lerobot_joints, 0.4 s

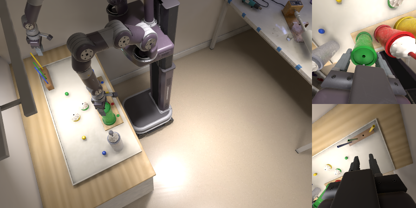R joints 8 55 10 76 -3 29 12, 583 -265 1082, 17 -5 -98, -30 -96 -1, 31. L joints 9 55 13 114 5 -3 -43, 371 241 986, 0 0 -100, -49 -87 0, 73. Torso joints 941. Base. Camera 362 884 2101, -22 -42 -88, -89 46 0
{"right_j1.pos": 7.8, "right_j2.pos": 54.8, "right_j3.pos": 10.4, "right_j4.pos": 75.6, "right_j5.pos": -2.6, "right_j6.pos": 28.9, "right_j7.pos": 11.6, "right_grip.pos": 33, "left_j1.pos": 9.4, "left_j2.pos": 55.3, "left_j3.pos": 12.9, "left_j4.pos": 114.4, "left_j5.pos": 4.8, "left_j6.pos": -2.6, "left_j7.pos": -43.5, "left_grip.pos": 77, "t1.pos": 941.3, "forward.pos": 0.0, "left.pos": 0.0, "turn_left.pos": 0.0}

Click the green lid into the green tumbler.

{"right_j1.pos": 7.8, "right_j2.pos": 54.8, "right_j3.pos": 10.4, "right_j4.pos": 75.7, "right_j5.pos": -2.6, "right_j6.pos": 28.9, "right_j7.pos": 11.6, "right_grip.pos": 33, "left_j1.pos": 9.7, "left_j2.pos": 56.6, "left_j3.pos": 13.9, "left_j4.pos": 112.4, "left_j5.pos": -2.4, "left_j6.pos": -2.6, "left_j7.pos": -36.5, "left_grip.pos": 91, "t1.pos": 941.4, "forward.pos": 0.0, "left.pos": 0.0, "turn_left.pos": 0.0}
